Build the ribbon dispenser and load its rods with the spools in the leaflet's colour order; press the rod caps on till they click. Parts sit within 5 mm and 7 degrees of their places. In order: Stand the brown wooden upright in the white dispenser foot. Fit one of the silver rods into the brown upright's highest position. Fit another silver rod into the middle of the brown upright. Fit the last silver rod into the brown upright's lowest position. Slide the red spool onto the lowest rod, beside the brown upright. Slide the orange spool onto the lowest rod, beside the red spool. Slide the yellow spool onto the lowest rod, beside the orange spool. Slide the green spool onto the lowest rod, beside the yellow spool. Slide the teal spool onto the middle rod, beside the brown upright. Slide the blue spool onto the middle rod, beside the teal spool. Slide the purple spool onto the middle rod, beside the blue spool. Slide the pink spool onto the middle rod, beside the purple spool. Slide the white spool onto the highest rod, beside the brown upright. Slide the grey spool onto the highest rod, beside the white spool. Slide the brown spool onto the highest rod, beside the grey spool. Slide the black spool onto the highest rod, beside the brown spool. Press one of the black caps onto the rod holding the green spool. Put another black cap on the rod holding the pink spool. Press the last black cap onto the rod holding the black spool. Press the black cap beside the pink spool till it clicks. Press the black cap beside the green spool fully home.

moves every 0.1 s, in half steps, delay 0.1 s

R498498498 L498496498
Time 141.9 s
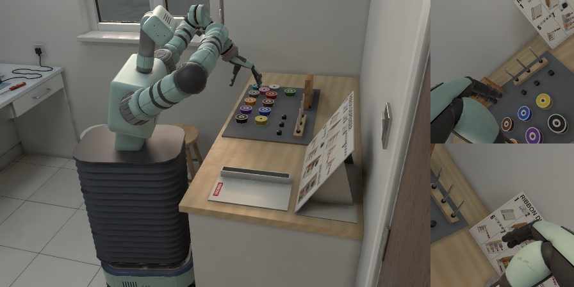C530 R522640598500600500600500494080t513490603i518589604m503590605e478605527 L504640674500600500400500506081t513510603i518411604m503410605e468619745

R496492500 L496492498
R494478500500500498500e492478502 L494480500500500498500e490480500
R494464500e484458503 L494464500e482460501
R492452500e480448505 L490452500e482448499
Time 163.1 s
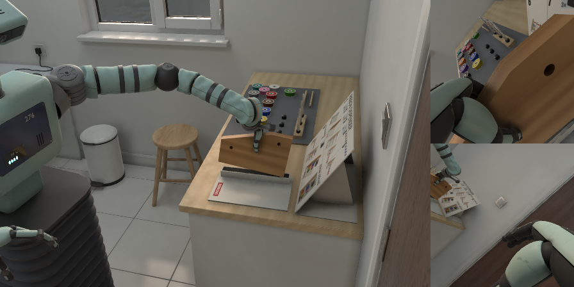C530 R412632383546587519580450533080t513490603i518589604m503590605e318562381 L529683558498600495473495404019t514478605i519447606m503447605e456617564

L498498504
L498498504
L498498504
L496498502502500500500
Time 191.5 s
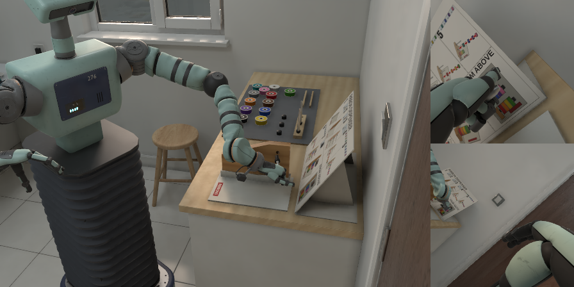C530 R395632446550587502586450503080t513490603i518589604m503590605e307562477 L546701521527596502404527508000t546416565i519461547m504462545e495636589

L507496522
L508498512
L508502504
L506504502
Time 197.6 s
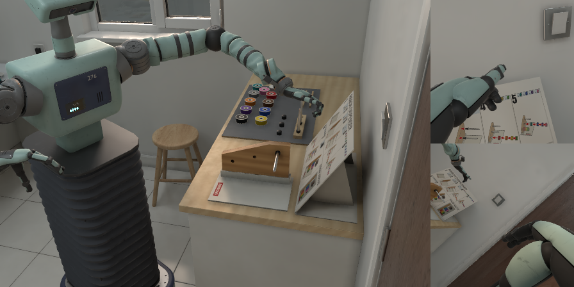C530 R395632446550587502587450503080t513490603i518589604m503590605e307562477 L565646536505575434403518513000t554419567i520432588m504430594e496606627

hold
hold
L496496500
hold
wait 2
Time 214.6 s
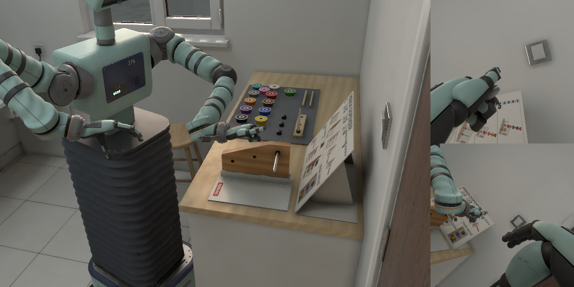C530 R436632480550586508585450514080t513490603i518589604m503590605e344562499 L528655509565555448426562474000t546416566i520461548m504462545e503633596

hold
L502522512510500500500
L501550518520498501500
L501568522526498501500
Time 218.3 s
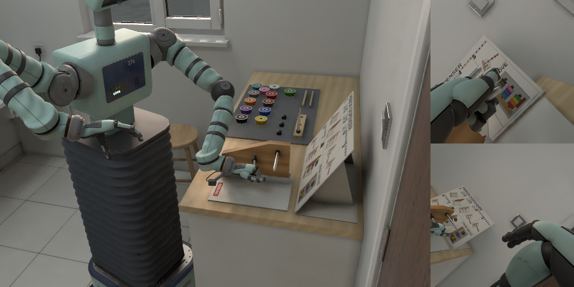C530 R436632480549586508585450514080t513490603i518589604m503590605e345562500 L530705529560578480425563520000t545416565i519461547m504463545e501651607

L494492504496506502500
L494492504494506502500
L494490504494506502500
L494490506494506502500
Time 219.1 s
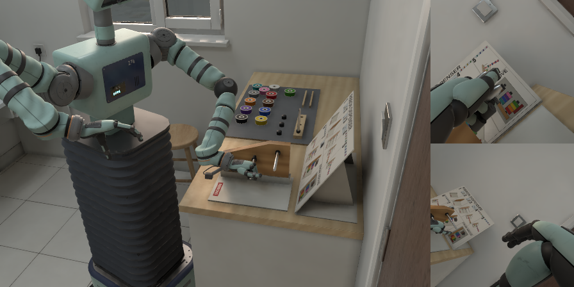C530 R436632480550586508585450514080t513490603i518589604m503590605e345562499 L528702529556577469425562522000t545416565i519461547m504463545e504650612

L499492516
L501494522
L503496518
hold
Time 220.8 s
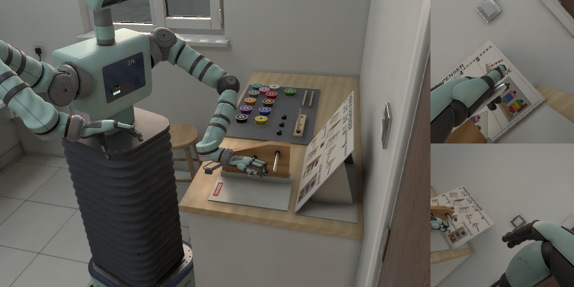C530 R436632480550586508585450514080t513490603i518589604m503590605e345562499 L528701532554577467425562522000t554420567i519433588m504429593e506650616

L481464515
L475448519e520468509
L473440521e520462507
L481436523492498498500e520466513
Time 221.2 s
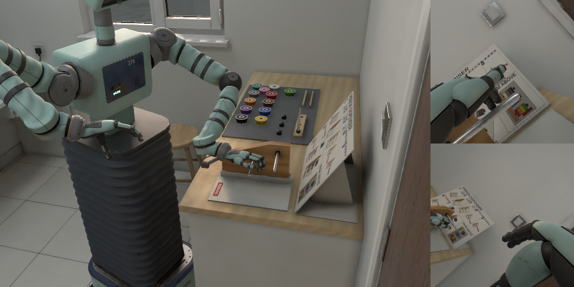C530 R436632480550586508585450514080t513490603i518589604m503590605e345562499 L525695535554577466425562522000t554420567i519433588m504429593e509646618

L501436524482494497500
L517438525474490499500
L525440525468488499500
L527444527466488497500
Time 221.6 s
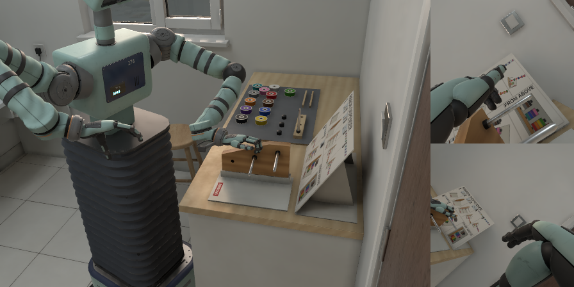C530 R436632480550586508585450514080t513490603i518589604m503590605e345562499 L524681539556572460425565511000t554420567i519433588m504429593e513639622

L529448531466488497500
L533458539466486497500e509490532
L534468547466486497500e509492538
L536480555466486497500e505500544
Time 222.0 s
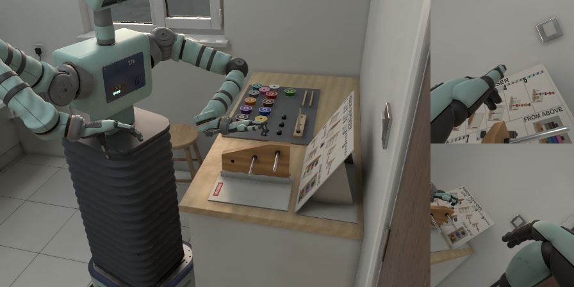C530 R436632480550586508585450514080t513490603i518589604m503590605e344562499 L530671544561561449426566490000t554420567i519433588m504429593e515637630

L540496567466484499500e502508550
L539510577468484499500e498512556
L539520585468484499500e494514558
L541524589468484499500e492512556
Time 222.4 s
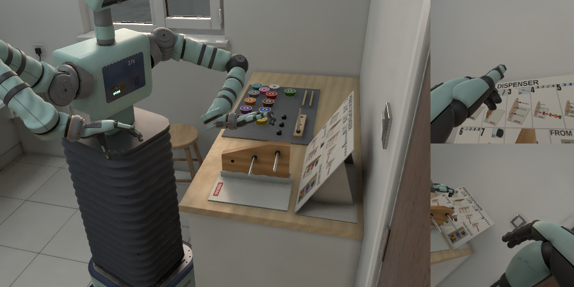C530 R436633480549587508585450514080t513490603i518589604m503590605e345562499 L540669560568545442429560463000t554420567i519433588m504429593e516638641

L541526587470482499500e492510552
L539526587470482499500e490510548
L539524585468482499500e488508546
L539524583468484501500e489504540
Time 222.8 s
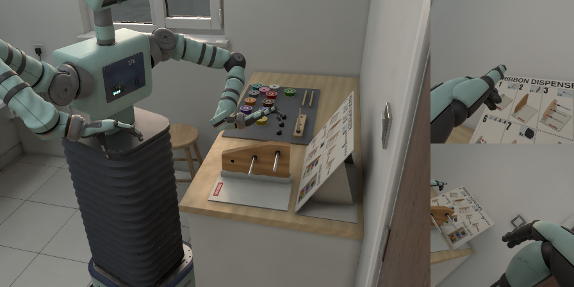C530 R436632480549587508585450514080t513490603i518589604m503590605e345562499 L549674579576530442435549441000t554420567i519433588m504429593e514640653

L539524585468484501500e491502538
L539524585468482499500e491502534
L539524583468482499500
L539524585470482501500
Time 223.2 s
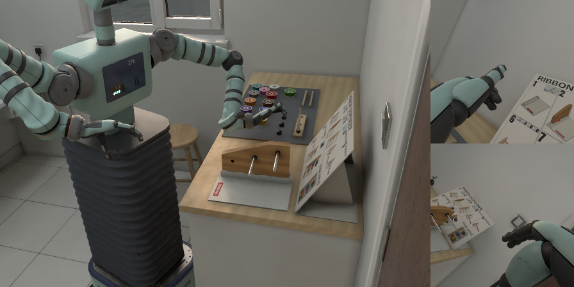C530 R436632480549587508585450514080t513490603i518589604m503590605e345562499 L558680598583516446444532424000t554420567i519433588m504429593e512641662

L539524585470484501500
L539524585468484501500
L541524587468482501500e491498522
L537522579472484501500e493498516
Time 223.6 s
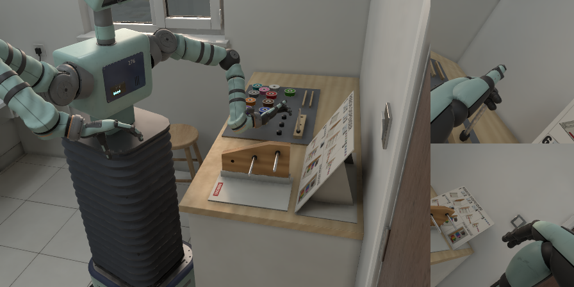C530 R436632480549587508585450514080t513490603i518589604m503590605e345562499 L566685614588505452452515413000t554420567i519433588m504429593e509641669

L530518565476488501500e494500514
L519510545484492499500
L507502520
L500498504500498502500
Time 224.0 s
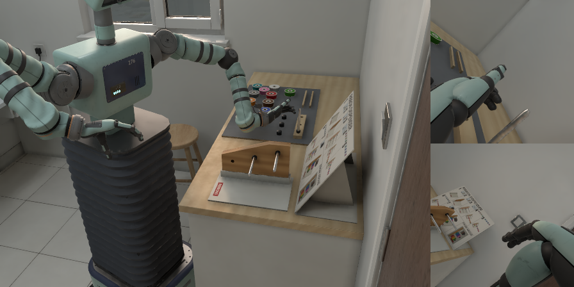C530 R436632480549587508585450514080t513490603i518589604m503590605e345562499 L574689630592497461461496408000t554420567i519433588m504429593e507641672

hold
hold
hold
hold
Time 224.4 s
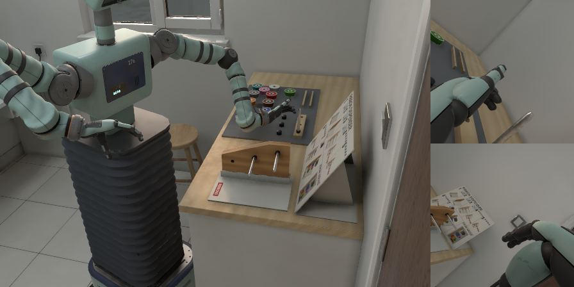C530 R436632480549587508585450514080t513490603i518589604m503590605e345562499 L575690632593497463463495407000t554420567i519433588m504429593e507641673

L496496498
hold
hold
hold
L516498489
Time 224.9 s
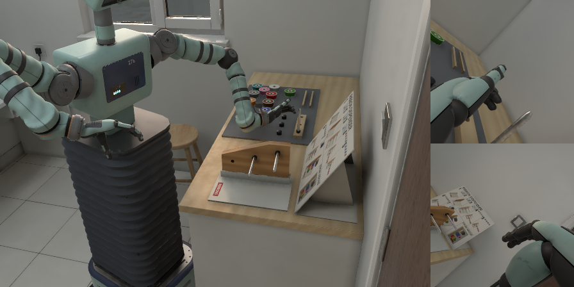C530 R436632480549587508585450514080t513490603i518589604m503590605e345562499 L574690631593497463463495407000t554420567i519433588m504429593e507641672

L535498475498500498500
L541498471
L541496471
L541496473
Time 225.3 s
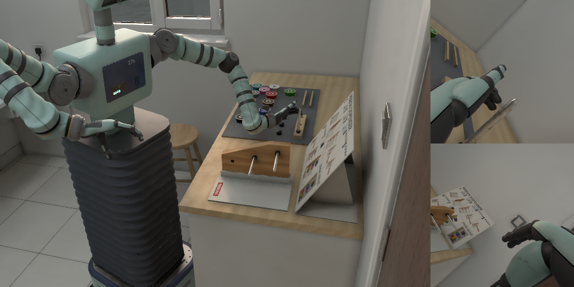C530 R436632480549587508585450514080t513490603i518589604m503590605e345562499 L582690626593496463462495407000t554420567i519433588m504429593e508644668

L537496475
L520496487
hold
hold
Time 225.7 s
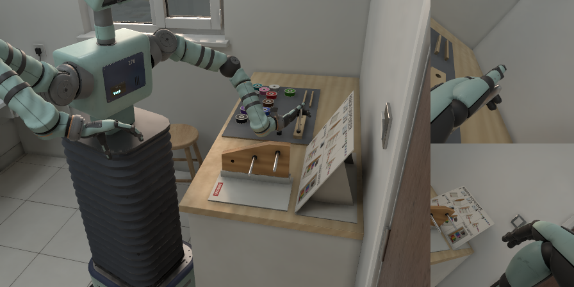C530 R436632480549587508585450514080t513490603i518589604m503590605e345562499 L589690622593496463463495407000t554420567i519433588m504429593e509646662

hold
hold
Li500511494m500512493
hold
Li500510494m500512493
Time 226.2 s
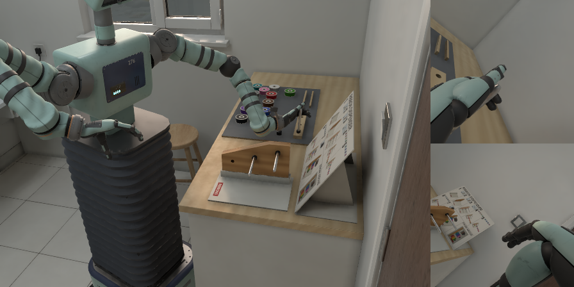C530 R436632480549587508585450514080t513490603i518589604m503590605e345562499 L588690622593496463463495407000t554420567i519435587m504432592e509646662

Li499509492m500510492
Li499508492m500509491
Li500507492m500508491
Li500505491m500506491
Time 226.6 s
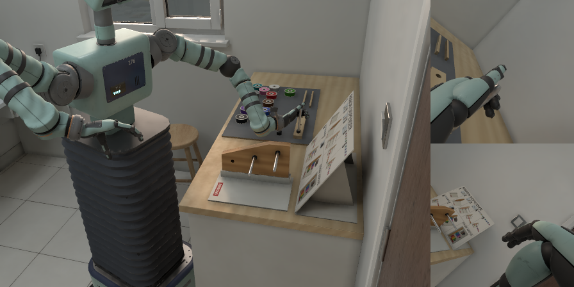C530 R436632480549587508585450514080t513490603i518589604m503590605e345562499 L588690622593496463463495407000t554420567i518449577m504447581e509646662

Li500505491m500506490
Li500505491m500506490
Li500505491m500505490
Lm500505490
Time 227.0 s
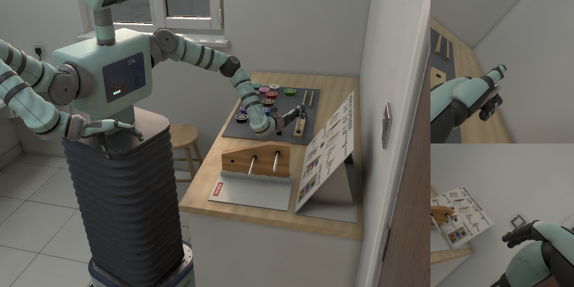C530 R436632480549587508585450514080t513490603i518589604m503590605e345562499 L588690622593496463463495407000t554420567i518455566m504455569e509646662

Li500500499m500500499
Li500500499m500500499
Li500500498m500500498
Lm500500497
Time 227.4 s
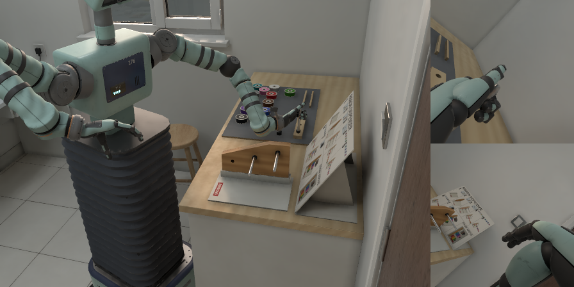C530 R436632480549587508585450514080t513490603i518589604m503590605e345562499 L588690622593496463463495407000t554420567i519458561m504458562e509646662

Li500500497m500500497
Li500500497m500500497
Li500500496m500500496
Li500500496m500500496
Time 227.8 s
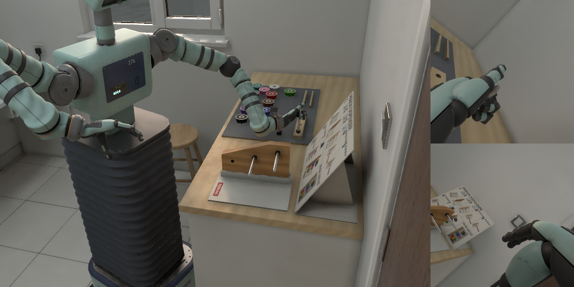C530 R436632480549587508585450514080t513490603i518589604m503590605e345562499 L588690622593496463463495407000t554419567i519459558m504458559e509646662

Lt499500500i500500496m500500496
L500496502500498498500t498499500
L504494504498498496500t498499499
L506492504496500496500t497498499i501500498m500500498
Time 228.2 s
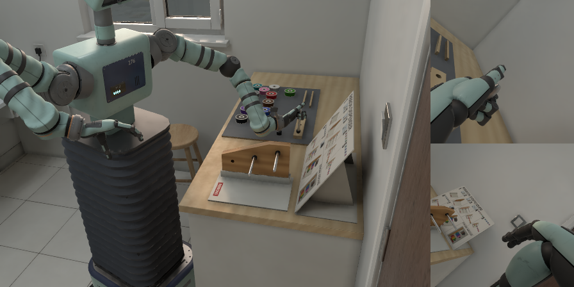C530 R436632480549587508585450514080t513490603i518589604m503590605e345562499 L589690622593496463463495407000t553419567i519459554m504458554e509646662

L504492504496500496500
L504490506496500494500t497499499
L504490506496500494500i500500499m500500498e504498494
L504490506496500496500t497499500i500500498
